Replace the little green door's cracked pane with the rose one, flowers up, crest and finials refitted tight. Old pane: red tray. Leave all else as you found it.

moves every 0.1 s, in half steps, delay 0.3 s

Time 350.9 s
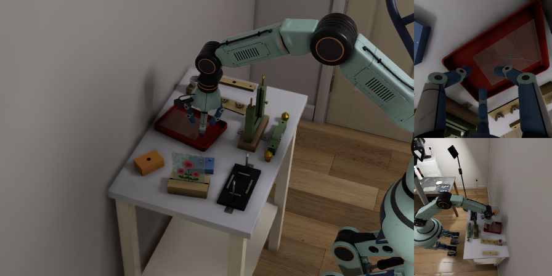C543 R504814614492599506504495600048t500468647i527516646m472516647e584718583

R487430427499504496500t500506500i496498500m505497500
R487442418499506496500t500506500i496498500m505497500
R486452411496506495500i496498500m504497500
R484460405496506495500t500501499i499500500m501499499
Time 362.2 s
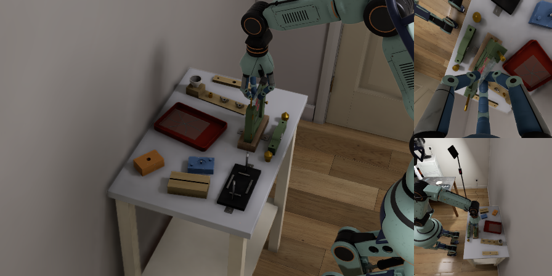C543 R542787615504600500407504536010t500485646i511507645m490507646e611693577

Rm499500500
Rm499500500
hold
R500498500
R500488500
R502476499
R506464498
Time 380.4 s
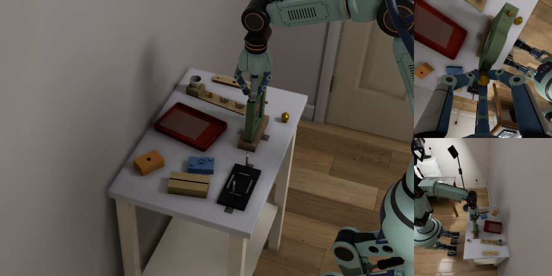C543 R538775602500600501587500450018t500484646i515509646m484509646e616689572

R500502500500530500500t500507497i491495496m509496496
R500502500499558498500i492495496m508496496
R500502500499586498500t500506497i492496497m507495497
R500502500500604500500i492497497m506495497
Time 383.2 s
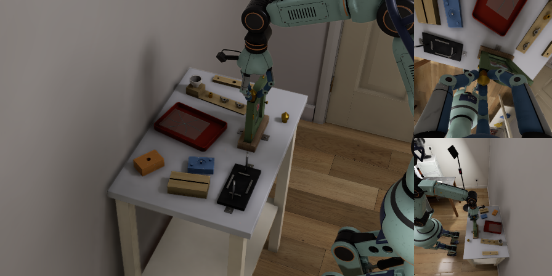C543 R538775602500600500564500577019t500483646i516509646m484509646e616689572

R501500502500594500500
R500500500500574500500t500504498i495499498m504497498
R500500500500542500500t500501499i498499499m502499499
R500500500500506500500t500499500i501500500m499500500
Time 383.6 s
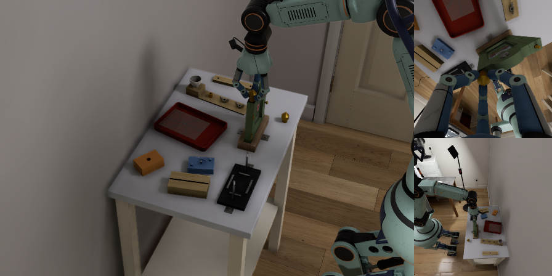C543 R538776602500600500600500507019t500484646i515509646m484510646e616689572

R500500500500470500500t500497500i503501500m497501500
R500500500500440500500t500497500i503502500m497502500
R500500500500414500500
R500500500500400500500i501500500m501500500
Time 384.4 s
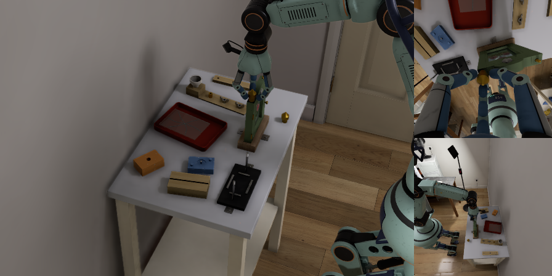C543 R538776602500600500587500550027t500480646i519511646m481511646e616689572

R500500500500390500500
R500500500499388498500
R500500500499390498500
R500500500500390500500i501500500
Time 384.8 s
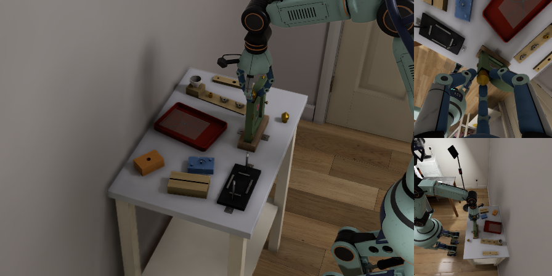C543 R538776602500600500521500598029t500477646i519512646m481512647e616689572

R500500500498388501500
R500500500500388500500
R498500501500390500500
R500500500500390500500
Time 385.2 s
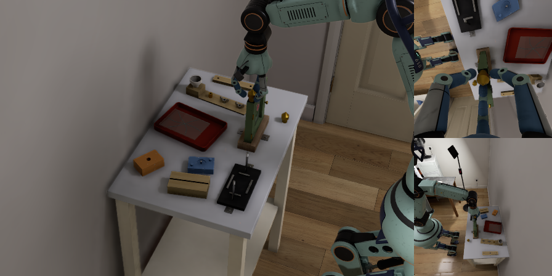C543 R538776602501600500442500582029t500477646i519512646m481512647e616689572

R500500500500390500500
R500500500500390500500
R500500500500390500500
R500500500500390500500
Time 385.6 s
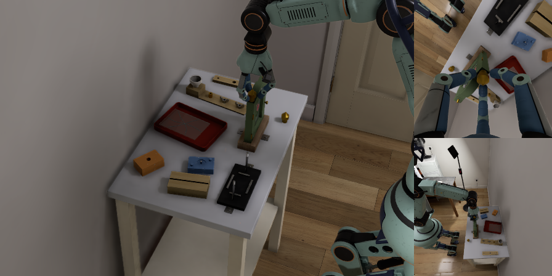C543 R538776602501600500401501512029t500477646i520512646m481512647e616689572

R500500500500388500500
R500500500500388500500
R500500500500390500500
R500500500500390500500
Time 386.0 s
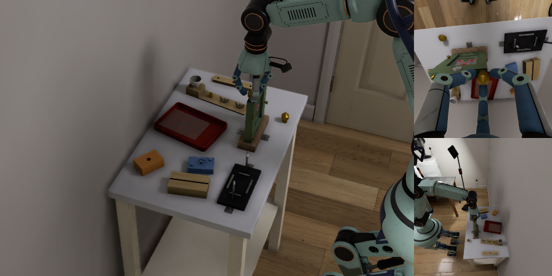C543 R538776602500600500425501434029t500477646i520512646m481512647e616689572

R500500500500388500500
R500500500500388500500
R500500500500390500500
R500500500500394500500t500505500i496498500m505497499
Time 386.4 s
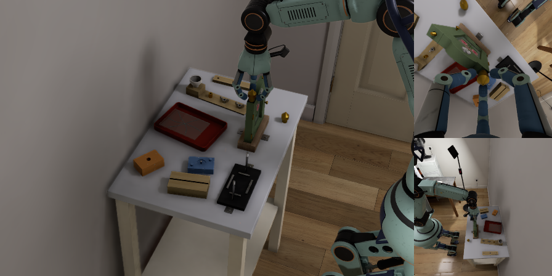C543 R538776602500600500498500400029t500477646i520512646m481512647e616689572

R500500500500408500500
R500500500500428500500t500505500i496498500m504497500
R500500500500458500500t500505500i496498500m499500500
Rt500501499i499499499m502499499
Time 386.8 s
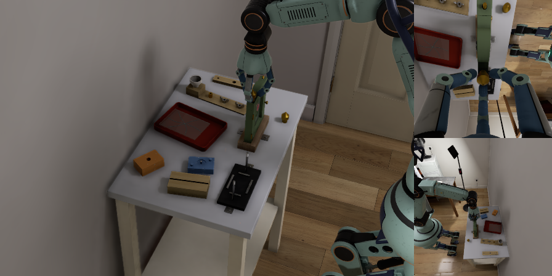C543 R538776602501600500571500430025t500480646i518511646m483510647e616689572

R500500500500498500500t500504498i495496497m507497497
Rt500503498i496496497m507497497
Rm506498498
R500500500500506500500
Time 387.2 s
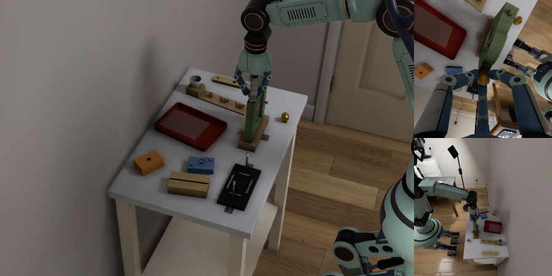C543 R538776602501600500587500451021t500482647i516511647m483509647e616690572

R500500500500530500500i497497499
R500500500500560500500
R501500502501586502500
R501500502500602500500i494498498
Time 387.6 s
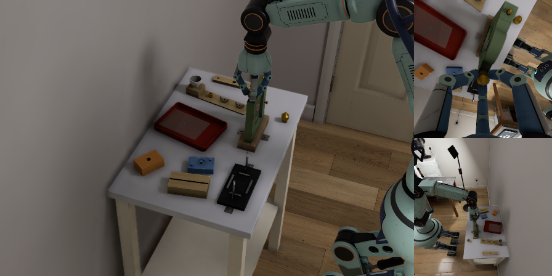C543 R538776602501600500585500447020t500483646i516509646m484509646e616690572

R500500500500608500500m505496497
R500500500500610500500t500504498i493498497
R500500500500612500500i492498497m506495497
R500500500500610500500m505496497
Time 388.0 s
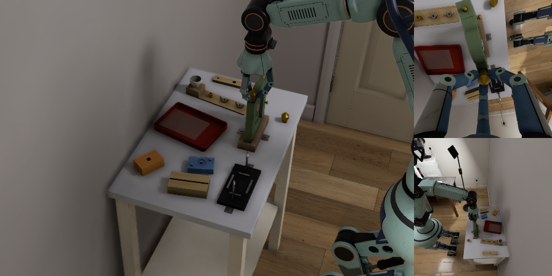C543 R538776602500600500534500406020t500483646i517509646m485510646e616689572

R500500500500610500500
R500500500500612500500i493498497
R500500500500610500500
R500500500500610500500
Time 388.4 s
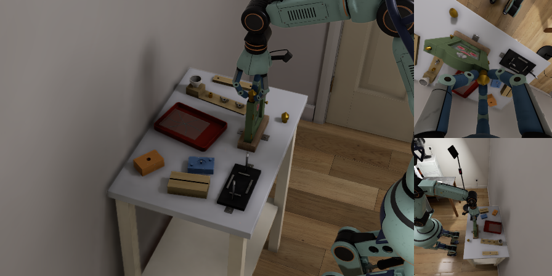C543 R538776602500600501453501412020t500482646i516509646m485509646e616689572

R500500500500612500500
R500500500500610500500
R500500500500610500500
R500500500500612500500
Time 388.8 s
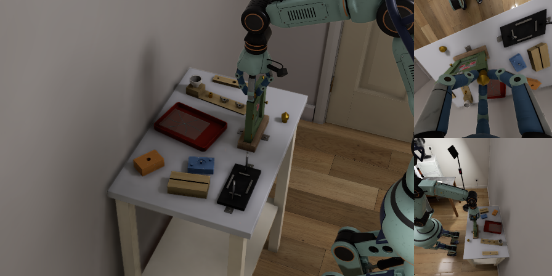C543 R538776602500600501403501476020t500483646i516509646m485509646e616689572

R500500500500610500500
R500500500500610500500
R500500500500612500500
R500500500500612500500
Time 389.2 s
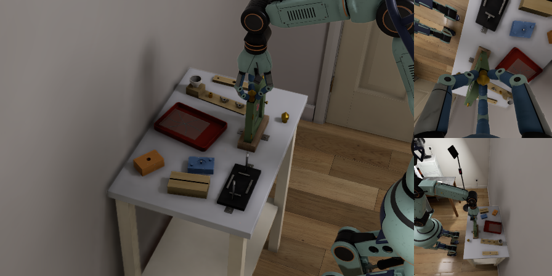C543 R538776602501600501417500555020t500483646i516509646m485509646e616690572

R500500500500610500500
R500500500500610500500
R500500500500610500500
R500500500500610500500
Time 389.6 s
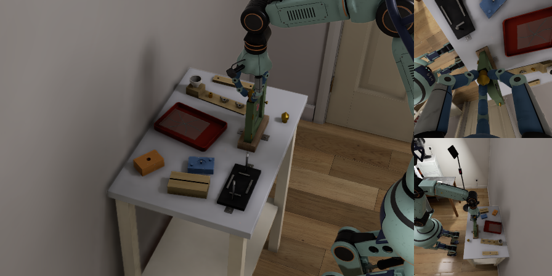C543 R538776602501600500486500599020t500483646i516509646m485509646e616690572

R500500500501610502500
R500500500500610500500
R501500502500610500500
R501500502500610500500
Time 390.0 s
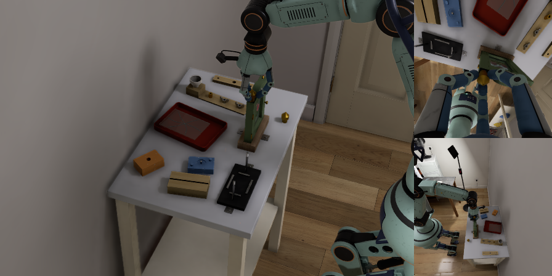C543 R538776602500600500563500577020t500482646i516509646m485509646e616690572

R500500500500594500500t500505498i493499497m506496497
R500500500502574499500t500504498i495499498m504497498
R500500500502540499500t500501500i498500500m501499500
R500500500500506500500t500499500i501500500m499501500
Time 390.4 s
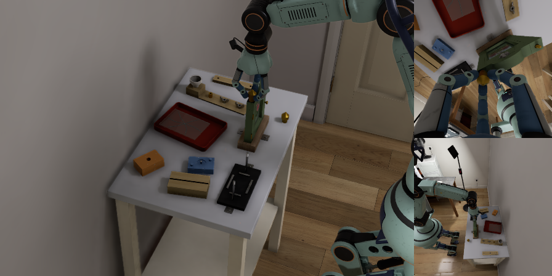C543 R538776602500600500600500507020t500482646i516509646m484509646e616689572

R500500500500472500500t500497500i503501500m498502500
R500500500500442500500t500497500
R500500500500414500500
R500500500500398500500m499500500
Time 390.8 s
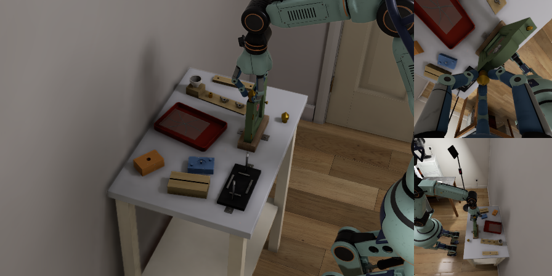C543 R538776602500600500599500486022t500481646i517510646m483509646e616689572

R500500500500392500500t500499500m499501500
R500500500500390500500t500499500
R500500500500388500500t500499500i501501500m499501500
R500500500499390498500
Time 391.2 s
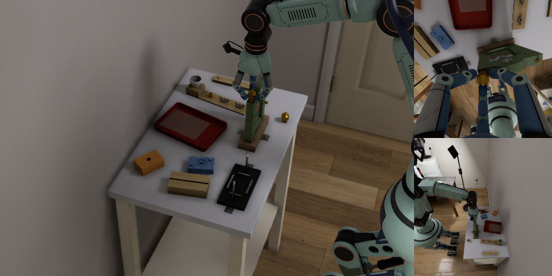C543 R538776602500600501587500549026t500479646i519511646m482510646e616689572

R500500500499388498500
R500500500500388500500
R500500500498390501500
R500500500498390501500
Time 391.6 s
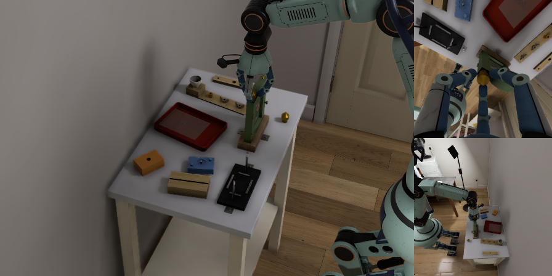C543 R538776602501600500521500598029t500478646i519511646m481511646e616690572

R500500500500390500500
R500500500500390500500
R500500500500392500500
R500500500500390500500
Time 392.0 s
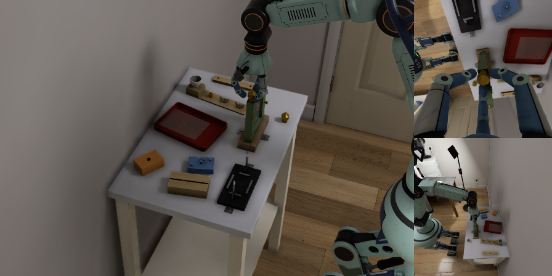C543 R538776602500600500441500581029t500478646i520512646m481511646e616690572

R500500500500390500500
R500500500500390500500
R500500500500390500500
R500500500500388500500
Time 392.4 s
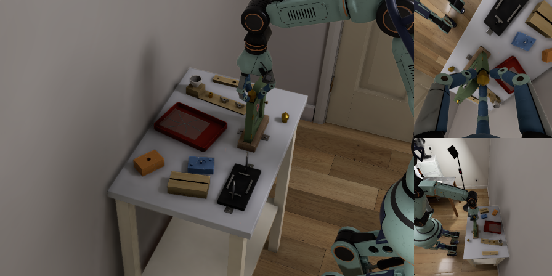C543 R538776601501600500401500511029t500478646i520512646m481511646e616689572

R500500500500388500500
R500500500500388500500
R500500500500390500500
R500500500500390500500
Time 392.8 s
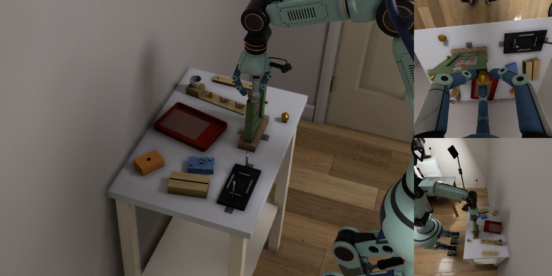C543 R538776602501600500425501434029t500478646i520512646m481511646e616689572

R500500500500390500500
R500500500500392500500
R500500500500392500500
R500500500500394500500t500504500i497498500m504498500
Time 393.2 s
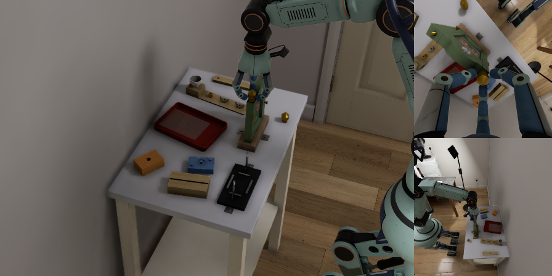C543 R538776602501600500499500400029t500478646i520512646m481511646e616690572

R500500500500406500500
R500500500500428500500t500504500i497498500m504498500
R500500500500456500500t500505500i497498500m504498500
Ri496498500m499500500
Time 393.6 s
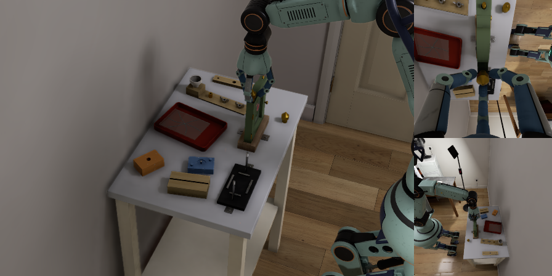C543 R538776602501600500571500429025t500480646i518511646m482511646e616690572

Rt500502499i497498499m503498498
Rt500504497i494495496m508496496
R500500500498504501500t500502498i496497497m506497497
R500500500500526500500m505498498
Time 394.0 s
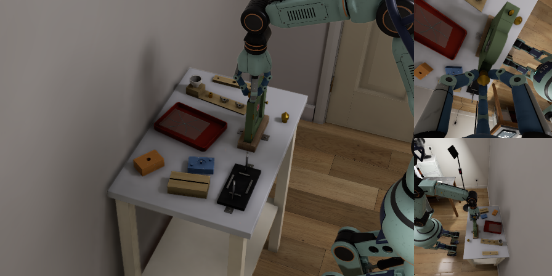C543 R538776602501600501587500451021t500483647i516510647m483510647e616690572

R500498500500554500500t500503499
R500498500500580500500
R501500502500598500500
R500500500500604500500
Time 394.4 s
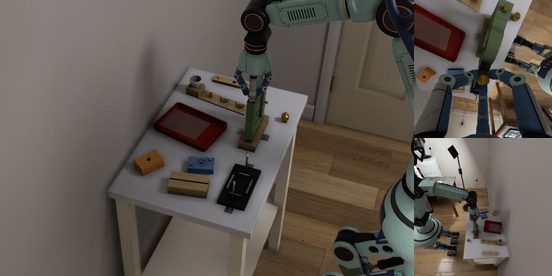C543 R538776602501600500579500439020t500482646i516509646m485509646e616690572

R500498500500606500500t500504498i494498498m505497498
R500498500502606499500m505496498
R500500500502604499500t500505498i493498497
R500500500500604500500
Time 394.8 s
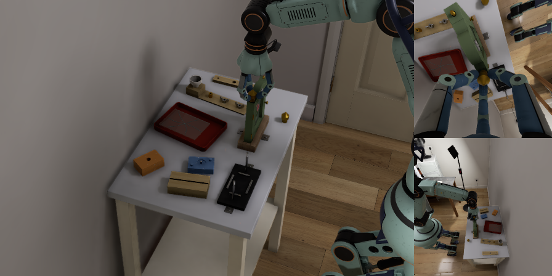C543 R538776602500600500518500402020t500482646i517509646m485509646e616689572

R500498500500606500500
R500498500500608500500
R500500500500606500500
R500500500500606500500
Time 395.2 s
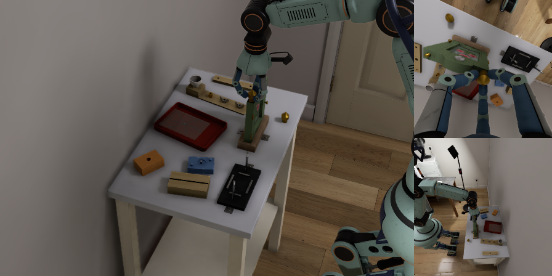C543 R538776602501600500442501418020t500483646i516509646m485509646e616690572

R500498500500606500500
R500498500500606500500
R500500500500606500500
R502500499500606500500
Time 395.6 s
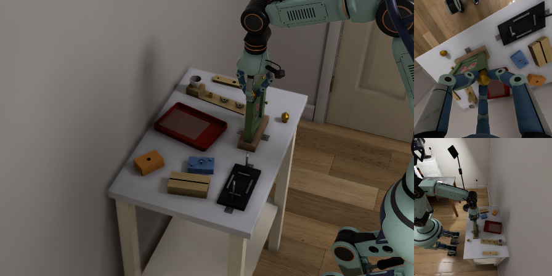C543 R538776602501600500401501485020t500483646i516509646m485509646e616690572

R502498499500606500500
R500498500500606500500
R500500500500606500500
R500500500500606500500
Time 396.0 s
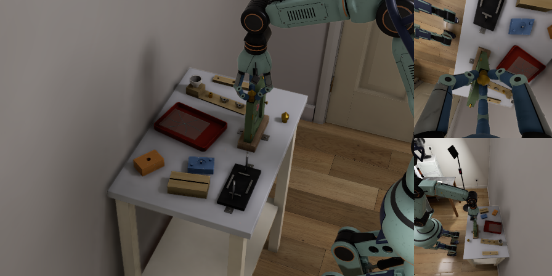C543 R538776601501600500421500561020t500483646i516509646m485509646e616690572

R500498500500606500500
R500498500500606500500
R500500500500606500500
R500500500500606500500
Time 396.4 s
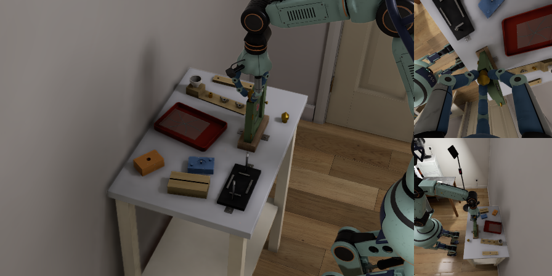C543 R538776601501600500488500599020t500483646i516509646m485509646e616690572

R501500502500604500500
R501500502500590500500
R500500500500568500500t500503499i494500498m504496498
R500500500500538500500i495501499m503496499
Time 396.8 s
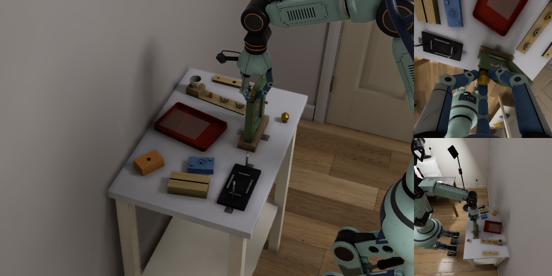C543 R538776601500600500563500578020t500483646i516509646m485509646e616690572

Rm502495498
Rt500504498
Ri495499498m503494498
R500500500502504499500t500507497i492497497m505494497
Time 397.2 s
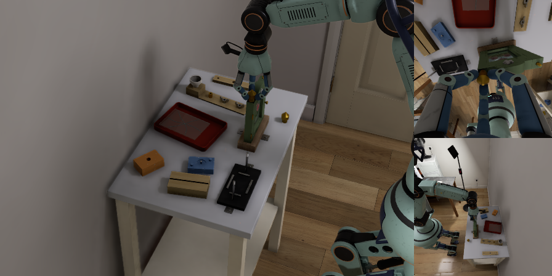C543 R538776602500600500589500546020t500482647i516510646m486510646e616689572

R500500500502522499500t500510495i488494494m510491494
R500500500500540500500t500511495i488494494
R501498502500560500500i488494494m510491494
R501498502500570500500
R500500500500564500500i487495494m509490494
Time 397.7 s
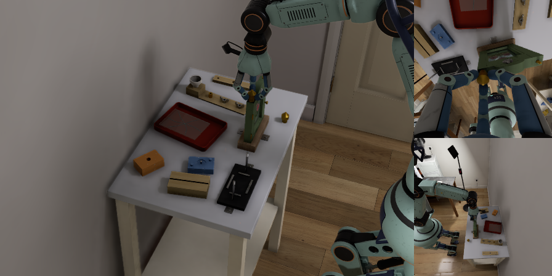C543 R538776602501600500592499539019t500482646i515509646m486509646e616690572

R500500500500552500500
R500500500500530500500
hold
R500500500500502500500i485497493m507489494
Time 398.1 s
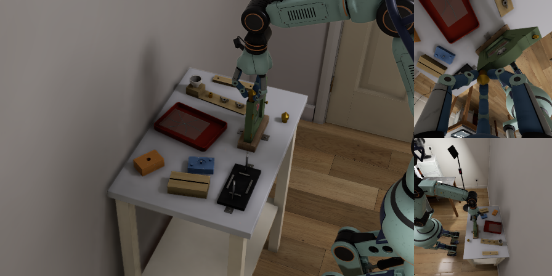C543 R538776602500600500600500494018t500482646i516508646m487510646e616689572

hold
hold
hold
hold
Rm506489495
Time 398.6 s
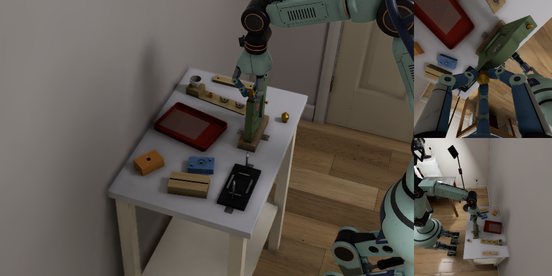C543 R538776601500600500598500481018t500482646i517508646m487509645e616689572

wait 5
Rt500506498i492499497m503494498
Rt500499500i499500500m501500500
Rt500498500i502501500m498501500
Rt500496500i503502500m497502500
Rt500497500i504502500m497502500
Ri502501500m498501500
Rt500498500i501501500m497501500
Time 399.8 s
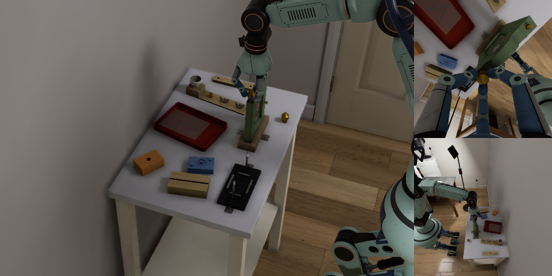C543 R538776601500600500598500481022t500480647i518508646m485509646e616689572

Ri500502500m497501500
hold
Rt500499500
hold
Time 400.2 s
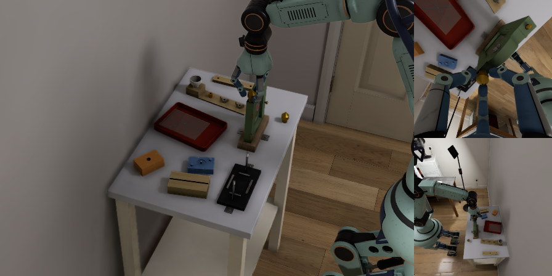C543 R538776602500600500598500481029t500477647i521510646m481511646e616689572

hold
R500488500m499500500
R500470500
R501446502500494500500
R504424505500484500500
R509406508500466500500
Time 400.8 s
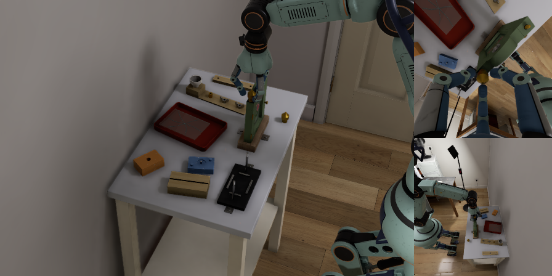C543 R538774602500600500598500481032t500476647i521512646m479512646e616689572

R516398515500446500500
R528398526500430500500
R537408537500420500500
R548432546500418500500
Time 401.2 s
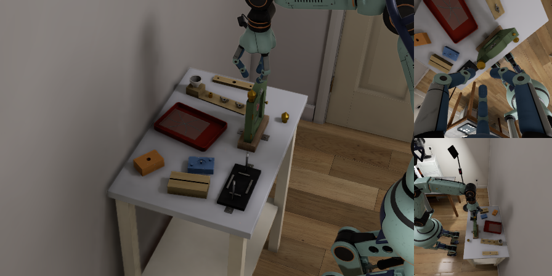C543 R539756603500600500600500499032t500476647i521512646m479512646e620688571

R554460553502418499500
R559500555502418499500
R557534554500418500500
R549564547499420498500
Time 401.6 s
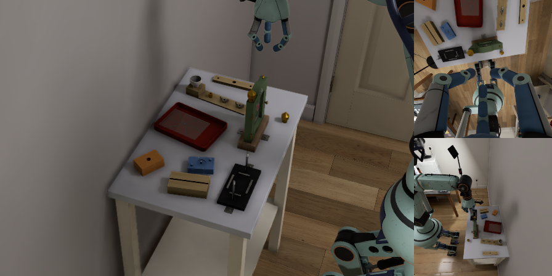C543 R548739611499600500583500555032t500476647i521512646m479512646e624686571

R542586543502418499500
R532598533502418499500
R527602525502418499500
R520606520500418500500
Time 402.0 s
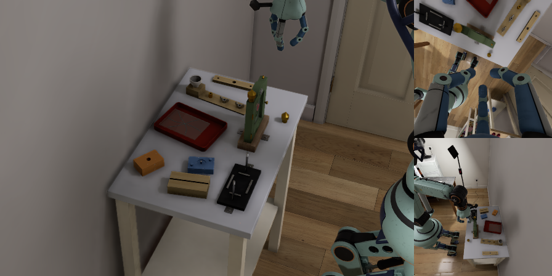C543 R560748622500600499536501593032t500476647i521512646m479512646e629684570

R516608515500418500500
R512606511501420502500
R511608509501418502500
R507608508501418502500
